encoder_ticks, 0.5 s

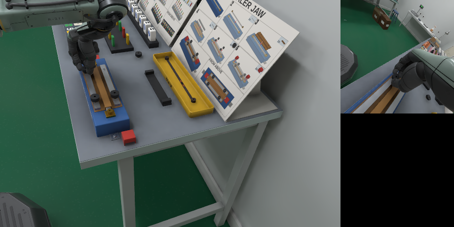R joints 9 22 69 35 -104 -108, 552 32 876, 0 -1 -100, -24 97 -1, 14, tips 20 40 148, 30 75 150, 8 73 149, -13 49 73. Torso joints 789. Base. Camera 375 -690 1361, 42 61 -68, 86 -51 7
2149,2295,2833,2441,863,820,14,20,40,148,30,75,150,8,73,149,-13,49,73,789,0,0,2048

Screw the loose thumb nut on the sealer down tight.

2170,2111,3087,2429,1130,1304,0,21,55,143,29,66,147,8,67,146,-13,50,69,789,0,0,2048
